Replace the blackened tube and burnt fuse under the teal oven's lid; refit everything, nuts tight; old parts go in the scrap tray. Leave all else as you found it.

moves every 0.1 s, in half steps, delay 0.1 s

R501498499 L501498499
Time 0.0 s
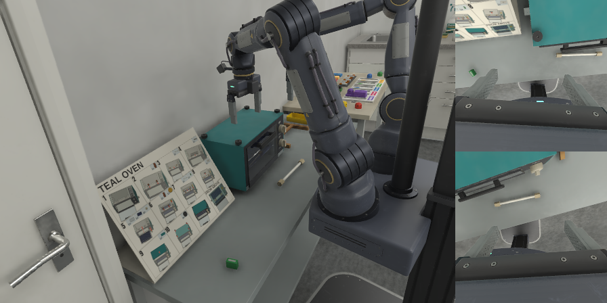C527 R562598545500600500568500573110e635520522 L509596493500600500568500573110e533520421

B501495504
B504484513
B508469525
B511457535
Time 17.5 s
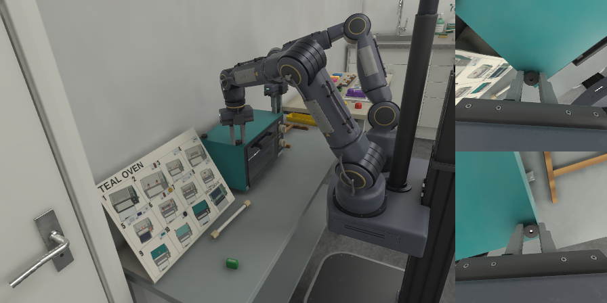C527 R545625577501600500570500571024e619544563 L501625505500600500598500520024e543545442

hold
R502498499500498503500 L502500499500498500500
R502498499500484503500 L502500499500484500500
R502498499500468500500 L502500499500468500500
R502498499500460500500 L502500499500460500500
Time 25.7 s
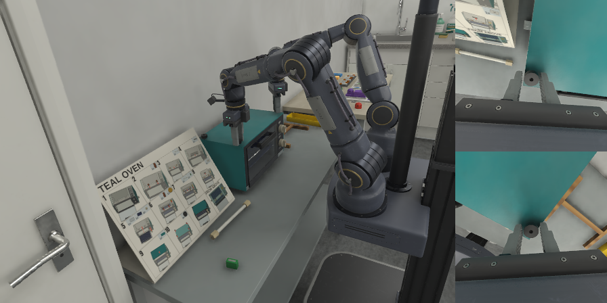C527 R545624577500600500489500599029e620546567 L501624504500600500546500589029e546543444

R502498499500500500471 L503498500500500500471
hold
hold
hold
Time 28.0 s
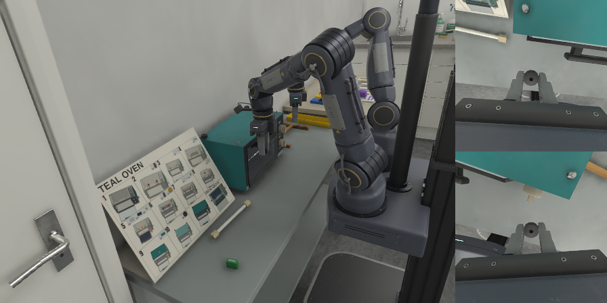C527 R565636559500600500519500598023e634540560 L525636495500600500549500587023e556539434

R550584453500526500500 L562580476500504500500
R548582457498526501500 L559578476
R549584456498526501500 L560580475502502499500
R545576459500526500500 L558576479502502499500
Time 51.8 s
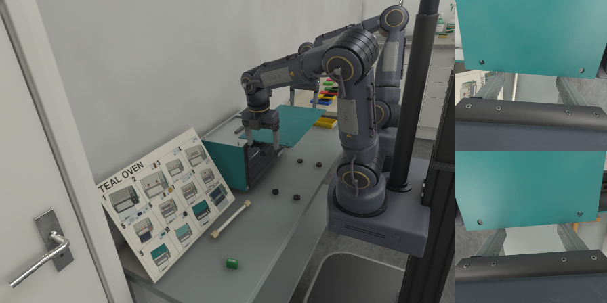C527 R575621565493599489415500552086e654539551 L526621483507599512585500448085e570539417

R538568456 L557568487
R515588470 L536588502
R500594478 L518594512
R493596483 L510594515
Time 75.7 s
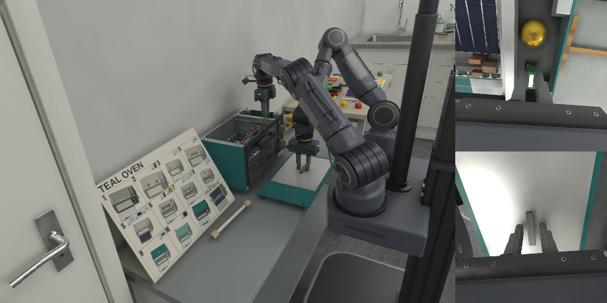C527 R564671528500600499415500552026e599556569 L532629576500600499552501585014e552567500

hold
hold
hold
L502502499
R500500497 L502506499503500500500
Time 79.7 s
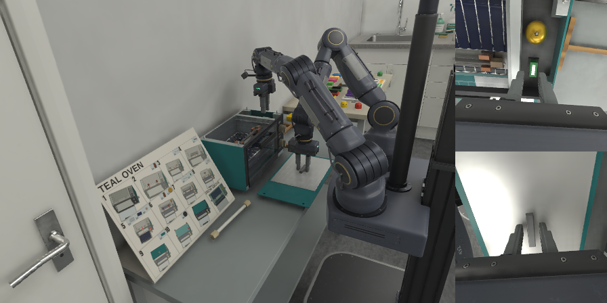C527 R564671528500600499415500552026e599556569 L531620574500600501555500583024e552564497

L480492465498534501500
L477498460500536500500
L475498457500538500500
L476498456500538500500
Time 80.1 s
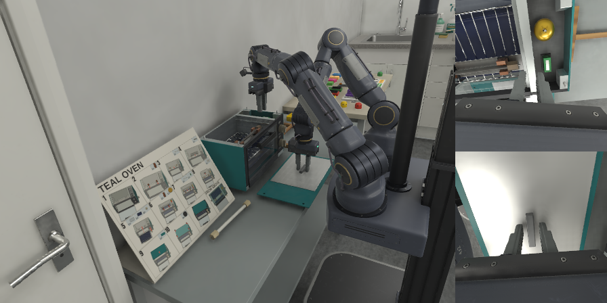C527 R564671528500600499415500552026e599556569 L527619566500600500574500567017e548559490

L475498454500540500500
L472500453500538500500
L473500455500538500500
R502492499 L476498456500538500500
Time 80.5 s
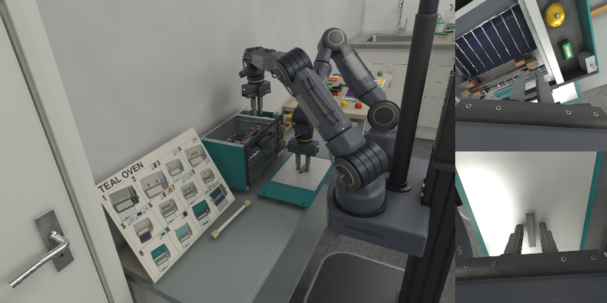C527 R564671527500600499415500552026e599556569 L521619558500600500589500545017e545556483

R502478499 L475498454500538500500
R497462500498500501497 L476498456500538500500
R490444502497500502500 L473498455500538500500
R477428506492500506500 L475500457500538500500
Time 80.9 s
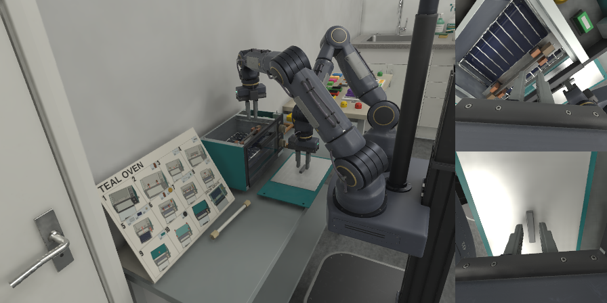C527 R563665528499600499415500552026e605553570 L515619547500600500599500514017e540553472

R464418511484500511500 L475500454500538500500
R456414514479500512500 L476498456498538501500
R451408514478500513500 L475498457498538501500
R450404516476500514500 L475500457500538500500
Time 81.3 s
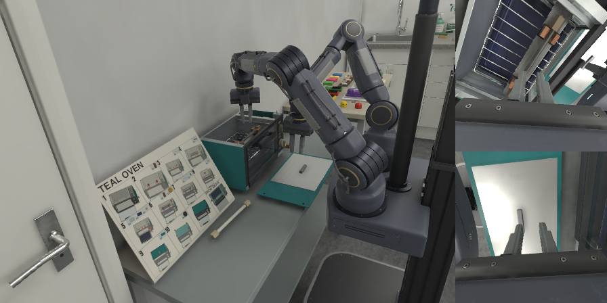C527 R555647530492599486415500552026e619550573 L509619537500600500599500484017e538552464

R447402518474500516500 L473500455500538500500
R444408517474500516500 L478498462500538500500
R439416521473500517500e509520530 L485500471500538500500e486504476
R429430528473500517500 L488514476500528500500
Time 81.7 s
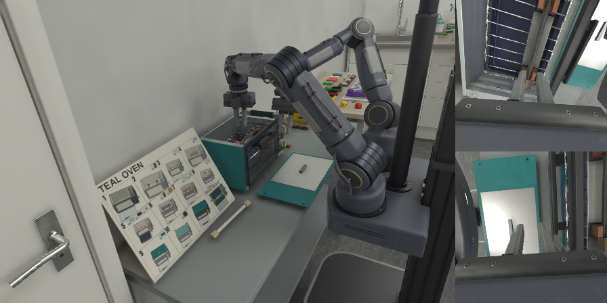C527 R542626534480592468415500552023e626551577 L504619529500600500590500456017e535552457

R418450536474500516500 L487534478500512500500
R411476540476500514500 L490542482
R411500543476500514500 L496538491500500500500
R428526536482500513500 L502526496
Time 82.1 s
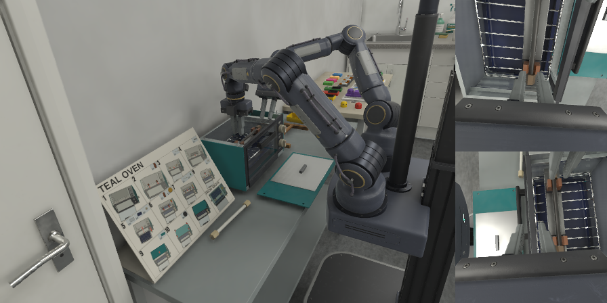C527 R526617541471583452414500552023e620558584 L501625525500600500585500448017e534552455

R454552522490502507500 L503510498
R479560508
R494544502
R500526500501500502500
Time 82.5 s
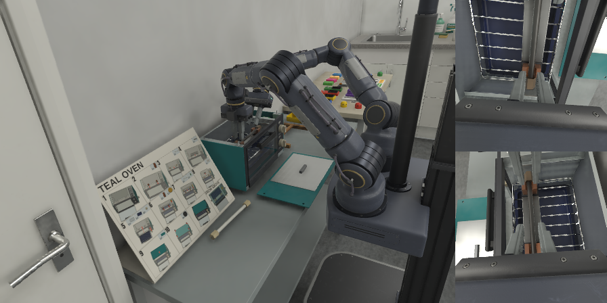C527 R515628547467576445415501552023e611570591 L501629525500600500585500448017e533553455

hold
hold
hold
hold
hold
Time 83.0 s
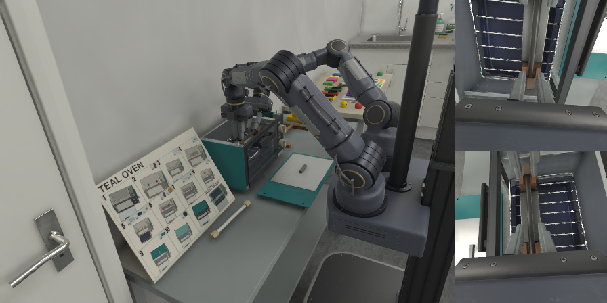C527 R515630547466576445415500552023e611571592 L501629525500600500585500448017e533553455

L503500500
hold
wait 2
R502504499 L500506497
R504510499 L500516497
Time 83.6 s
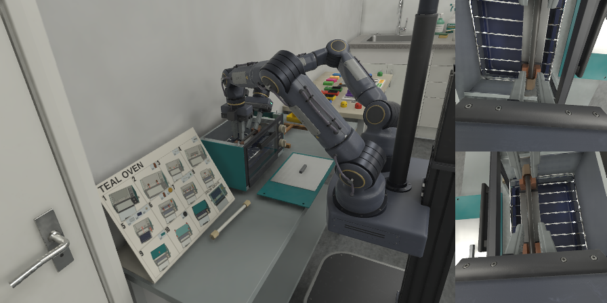C527 R515630547466576445415500552023e611571592 L501629525500600500585500448017e533553455

R504518499 L500524497
R503522500 L502528499
R502518499 L499526498
R502512499 L500528497
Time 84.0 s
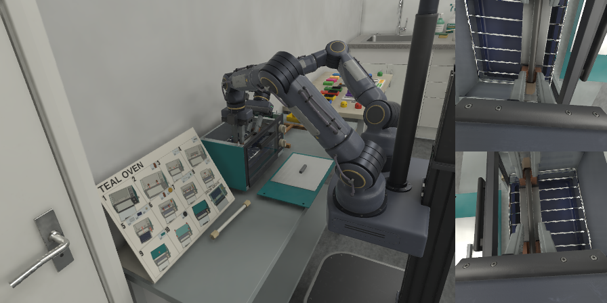C527 R515634547466576445415500552023e610572593 L501633525500600500585500448017e532554455

R500508500 L500530497
hold
hold
R499498498500500500477
hold
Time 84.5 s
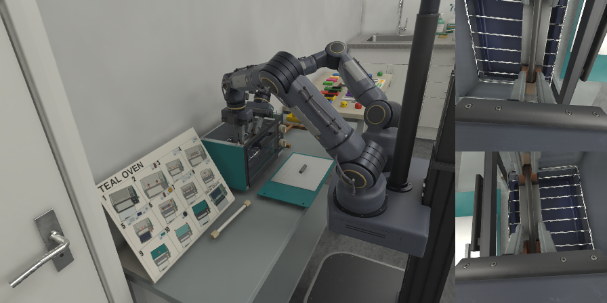C527 R515636547466576445415500552023e610573593 L501633525500600500585500448017e532554456

hold
hold
hold
hold
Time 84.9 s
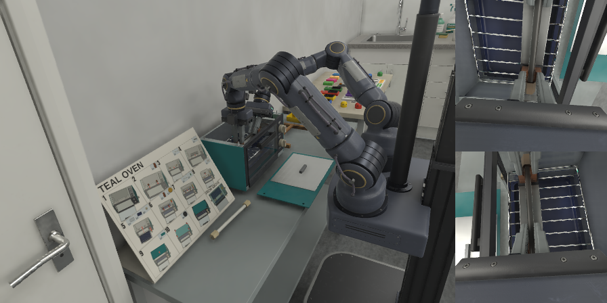C527 R515636547466576445415500552010e610573593 L501633525500600500585500448017e532554456

R502496499502500499500
R500488500508500494500
R499478498516500491500
R499470496524500486500
R498464494527500483500
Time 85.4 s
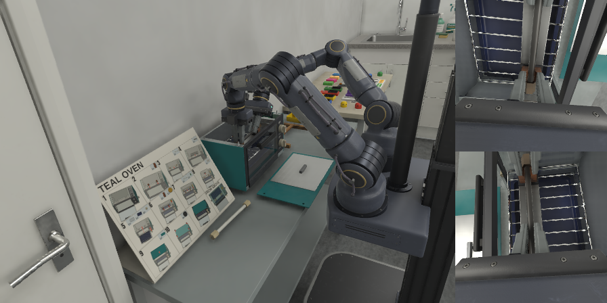C527 R515634547469581450415500552010e608570590 L501633525500600500585500448017e532554455

R497462492527500483500
R493464490526500484500
R492462489526500484500
R494464487524500486500
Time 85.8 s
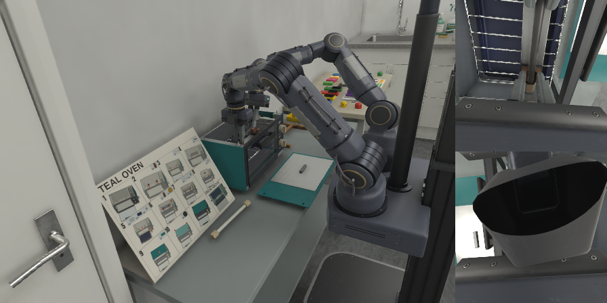C527 R514625546483595472415500552010e599561576 L501633525500600500585500448017e532554456

R494466487521500488500
R494468487519500489500
R497470492510500493500 L500530497
R500468497500500500500 L500528497
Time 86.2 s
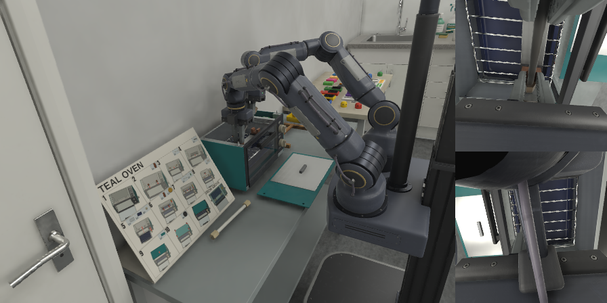C527 R513619543493599489415500552010e593559567 L501633525500600500585500448017e532554456

R503474505489498508500 L500520497
R506486508482500510500 L500508497
R507498510478500513500e533508540 L500482497
R509502509474500516500 L500450497
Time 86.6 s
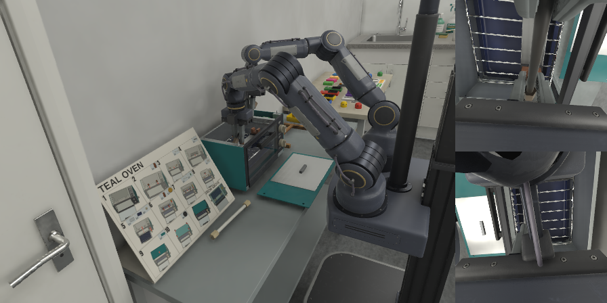C527 R513614544489598482415500552010e597558570 L501633525500600500585500448017e532554456

R511502509473500517500 L500422493
R510502508471500518500 L494412485
R506504505471500518500 L482422467
R503506505471500518500 L472434449
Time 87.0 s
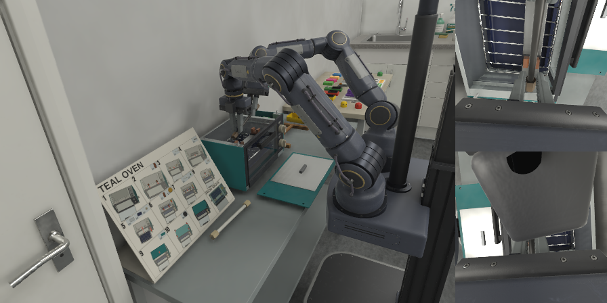C527 R515615547476588460415500552010e608561582 L500616522500600500585500448017e536551452

R504504502474500516500 L468446444
R503502500479500512500 L474460452
R503502500487500509500 L480472465
L488482479
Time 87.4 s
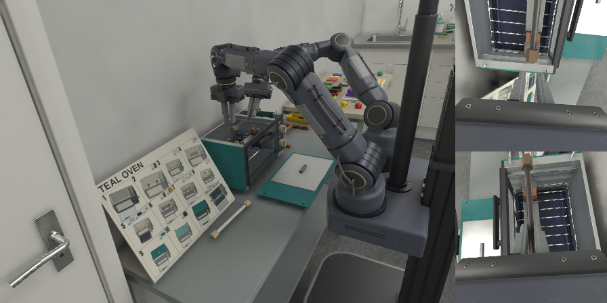C527 R515616547467577446415500552010e613565588 L493605512500600500585500448017e537549446

R502498499 L496492488
hold
L502500499
hold
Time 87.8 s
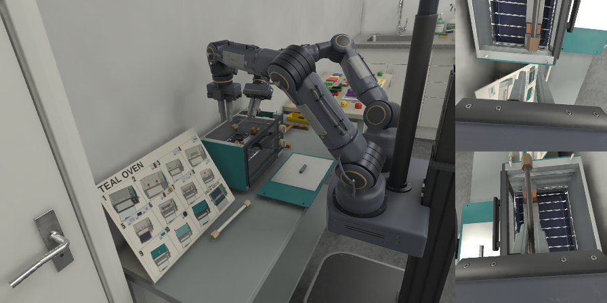C527 R515616547466576445415500552010e613565588 L492604510500600500585500448017e538549445

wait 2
R510500508500504500500 L500508490498502501515
R519498521500508500500 L498522480
R536496538500518500500 L497540461
R550496558500526500500 L493558444502502499500
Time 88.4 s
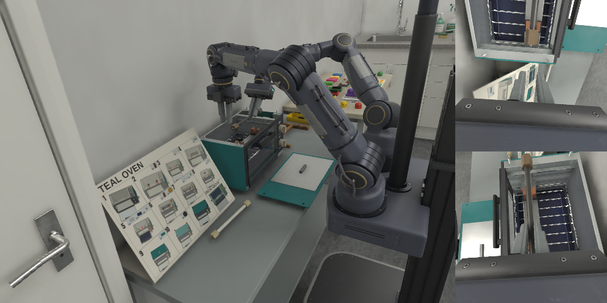C527 R518616551463576447417500556010e620562588 L491608507500600499585500447017e538548442

R564494570500530500500 L492568432
R569494578500534500500 L490576426500504500500
R572494582500536500500 L491578424
R572496582499536498500 L491578424501504502500
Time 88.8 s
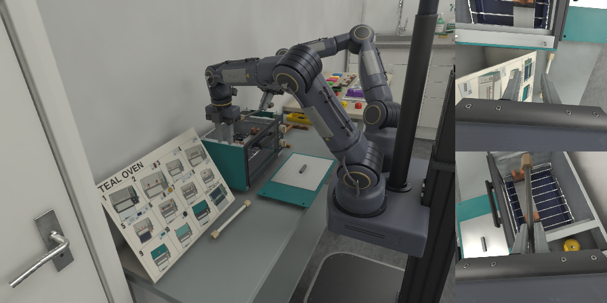C527 R532615567451576457434500575010e639555583 L489623492500600500584500445032e540548434

R572500582499534498500 L489578425
R571504580502532499500 L490576426500502500500
R571512580502532499500 L489578425500504500500
R567518575500532500500e535484466 L489578425
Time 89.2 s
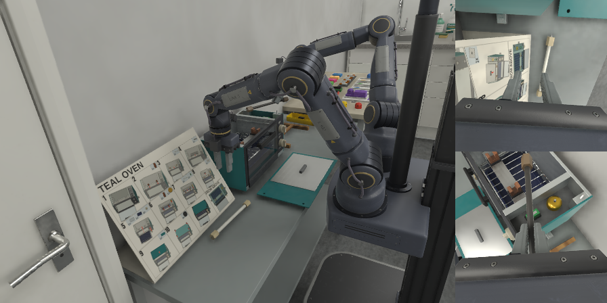C527 R545616583443576469453500588010e649549575 L487639478500600500583500444032e540548429

R562522571500534500500 L489578425498502501500
R560528568500534500500 L491576428498504501500
R560536568500536500500 L492572432
R562542571500536500500 L493566444500502500500
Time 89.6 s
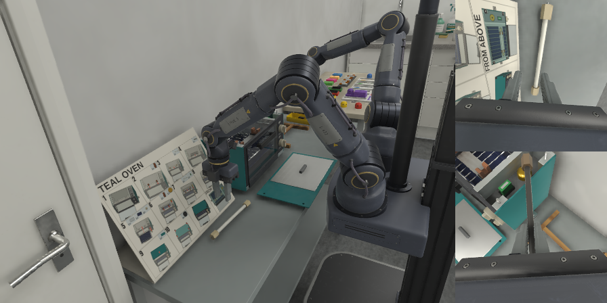C527 R559621599437576485477500597010e655546567 L484656461500600500581500442032e536551425

R566546573500536500500 L495552465
R566548573500536500500 L500532486
R566550573502536499500 L502514496
R567552575502538499500 L502504499
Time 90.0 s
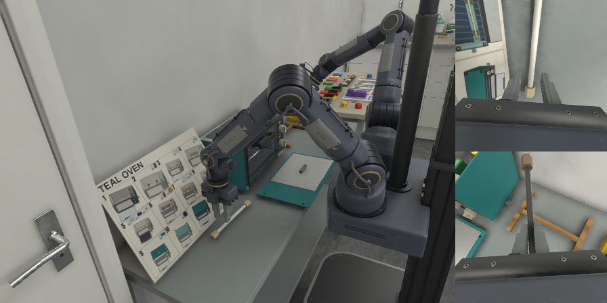C527 R572631615435576502504501600010e657546566 L483668453500600500580500441032e532556423

R568550572500536500500
R568550572500536500500
R568548572500536500500
R568548572500536500500
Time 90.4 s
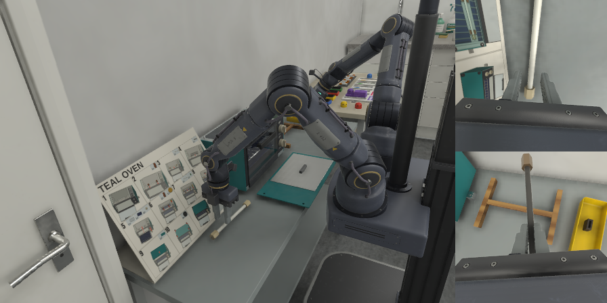C527 R587643632439577520532501595010e661550571 L483668453500600500581500441032e531556423

R570550576502536499500
R566548571502536499500
R560542561500534500500
R550538550500530500500
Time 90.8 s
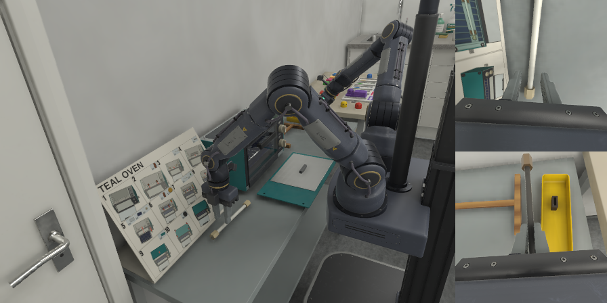C527 R604655650448577537559500581010e665558580 L483668453500600500581500441032e531556423

R535544536502520499500
R524552524502510499500
R515556511
R507552503
